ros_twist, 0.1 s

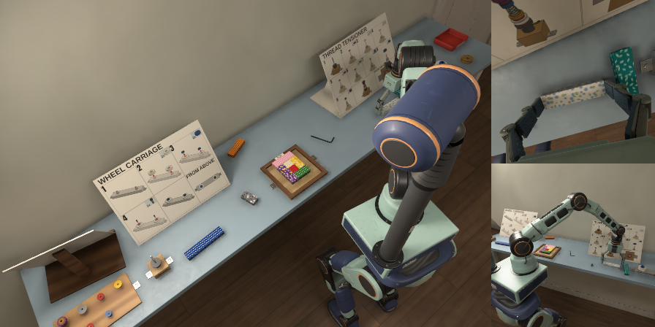R 500 -380 17, 0 0 -100, 12 -99 0, 126. Base. Camera -335 613 1217, 58 -19 -79, -44 -89 -10

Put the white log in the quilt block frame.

twist: {linear: {x: 0.000, y: -0.001, z: 0.051}, angular: {x: 0.00, y: 0.00, z: 0.00}}
gripper: {position: 0.121}
cmd_vel: {linear: {x: 0.000, y: 0.000}, angular: {z: 0.00}}
